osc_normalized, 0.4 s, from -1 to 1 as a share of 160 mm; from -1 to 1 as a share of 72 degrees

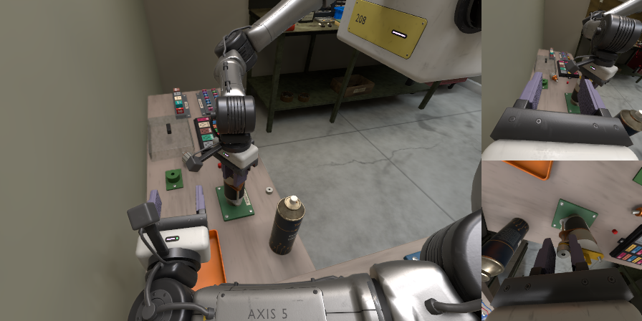R 440 90 169, 0 0 -100, 50 -86 0, 26. L 571 209 268, -12 -99 0, -99 12 0, 62. Base. Camera 542 468 591, -21 -69 -69, -96 27 3

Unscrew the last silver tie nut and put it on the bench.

[-0.056, 0.034, 0.004, -0.001, -0.001, 0.675, 1.00, 0.000, 0.000, 0.000, 0.000, 0.000, 0.000, -0.32, 0.000, 0.000, 0.000]
